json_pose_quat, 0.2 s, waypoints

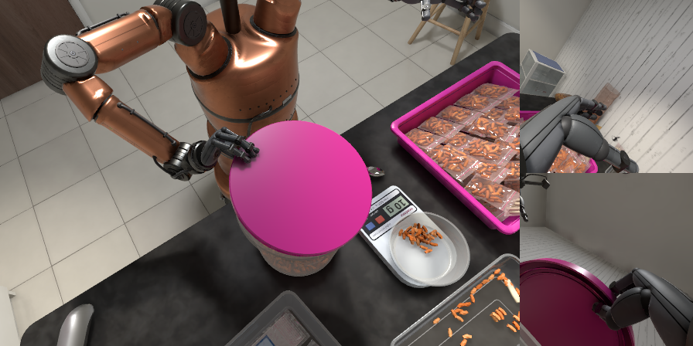R 511 -241 337, 86 51 6, -12 9 99, 0, tips 15 30 102, 17 41 105, 6 40 104, -10 40 101. L 536 190 450, 91 -40 -3, -40 -91 0, 81, tips 13 10 103, 18 -89 104, 3 -89 105, -11 -90 102. Camera 834 -379 866, -45 20 -87, 54 84 -9
{"right": {"position": [0.511, -0.241, 0.337], "rotation": [0.404, 0.299, 0.618, 0.605], "gripper": 0.000, "thumb": [0.015, 0.030, 0.102], "index": [0.017, 0.041, 0.105], "middle": [0.006, 0.040, 0.104], "ring": [-0.010, 0.040, 0.101]}, "left": {"position": [0.536, 0.190, 0.450], "rotation": [0.143, 0.701, -0.149, 0.682], "gripper": 0.081, "thumb": [0.013, 0.010, 0.103], "index": [0.018, -0.089, 0.104], "middle": [0.003, -0.089, 0.105], "ring": [-0.011, -0.090, 0.102]}}

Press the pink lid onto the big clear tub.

{"right": {"position": [0.512, -0.241, 0.326], "rotation": [0.401, 0.301, 0.622, 0.601], "thumb": [0.016, 0.053, 0.091], "index": [0.015, 0.019, 0.093], "middle": [0.004, 0.031, 0.098], "ring": [-0.010, 0.039, 0.100]}}
